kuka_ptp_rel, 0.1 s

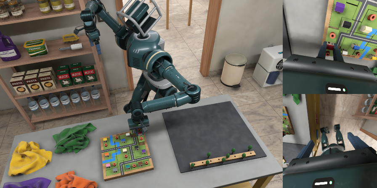R joints 148 17 -106 86 -36 98 -115, 350 -42 405, 0 0 -100, 0 -100 0, 110. L joints 55 92 -59 113 -90 86 92, 348 450 77, 0 0 -100, 94 -33 0, 21. Torso joints 364. Base. Camera 654 1128 1090, -33 -65 -69, -86 51 -8

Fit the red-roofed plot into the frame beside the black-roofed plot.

L: PTP_REL {A1 -0.30, A2 -0.09, A3 -0.29, A4 -0.08, A5 -0.26, A6 -0.53, A7 0.02}
L: GRIP(0.1)
